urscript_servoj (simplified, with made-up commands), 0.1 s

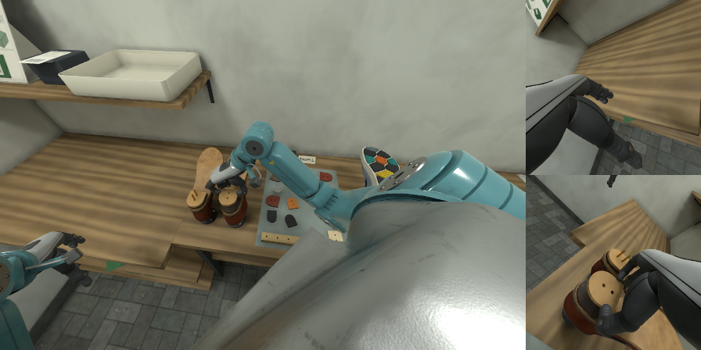R joints 20 24 -10 126 -137 99 172, 408 -185 177, -7 -3 -100, 74 67 -7, 30, tips 16 17 109, 16 79 109, 6 45 62. L joints 25 9 -15 120 4 -101 17, 482 184 187, 0 0 -100, -100 0 0, 96, tips 15 12 123, 21 -106 124, 4 -106 125. Torso joints 358. Base. Head -42 49. Camera 109 -52 628, 48 -44 -76, -67 -74 0
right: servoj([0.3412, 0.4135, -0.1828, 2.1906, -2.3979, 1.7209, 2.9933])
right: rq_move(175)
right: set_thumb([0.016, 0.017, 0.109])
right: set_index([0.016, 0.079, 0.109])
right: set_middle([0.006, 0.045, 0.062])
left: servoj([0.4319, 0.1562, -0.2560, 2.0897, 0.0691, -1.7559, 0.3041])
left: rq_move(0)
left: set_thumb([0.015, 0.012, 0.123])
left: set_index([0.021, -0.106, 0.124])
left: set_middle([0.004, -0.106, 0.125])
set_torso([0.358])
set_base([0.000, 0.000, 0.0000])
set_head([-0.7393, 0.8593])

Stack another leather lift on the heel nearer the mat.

right: servoj([0.3272, 0.4125, -0.1849, 2.1851, -2.4089, 1.7046, 2.9876])
right: rq_move(214)
right: set_thumb([0.017, 0.037, 0.102])
right: set_index([0.019, 0.058, 0.102])
set_head([-0.7367, 0.8588])
